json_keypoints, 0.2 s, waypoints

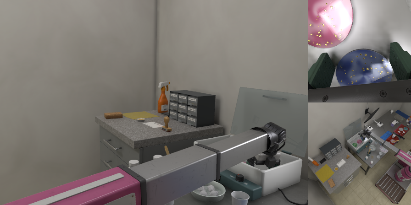R 118 -1044 804, 31 -12 -94, -37 -93 0, 94. Camera -512 -153 1247, 85 -50 -17, -51 -86 1
{"arm": {"points": [80.5, -1029.9, 916.9, 138.8, -991.6, 803.9, 96.4, -1097.4, 803.6]}}

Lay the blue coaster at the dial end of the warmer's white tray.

{"arm": {"points": [81.0, -1030.4, 922.4, 139.1, -991.9, 809.3, 96.7, -1097.8, 809.0]}}
